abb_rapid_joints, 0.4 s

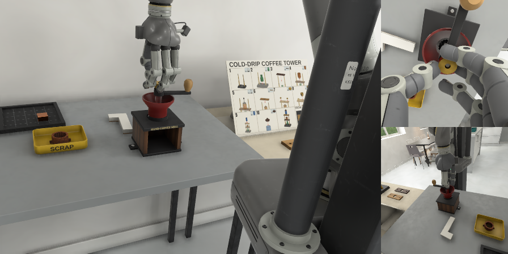R joints -54 18 -22 98 -14 77 162, 484 308 201, -1 0 -100, -90 -43 0, 18, tips 0 -17 175, 30 2 172, 0 24 180, -30 2 172. Torso joints 668. Camera -400 409 491, 88 -21 -43, -19 -98 9
MoveAbsJ [-54.0,18.2,-22.4,98.3,-13.7,76.9,162.1], vmax, fine, tool0;
g_MoveTo 17.6;
Set_thumb [0.0,-17.1,174.6];
Set_index [30.3,2.3,171.9];
Set_middle [0.0,23.7,179.7];
Set_ring [-30.3,1.7,171.9];
Set_torso [667.8];

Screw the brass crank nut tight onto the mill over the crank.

MoveAbsJ [-54.2,17.5,-23.0,99.2,-14.0,76.2,163.6], vmax, fine, tool0;
g_MoveTo 0.0;
Set_thumb [0.0,-10.6,172.5];
Set_index [30.3,3.7,172.0];
Set_middle [0.0,18.0,178.7];
Set_ring [-30.3,3.6,172.7];
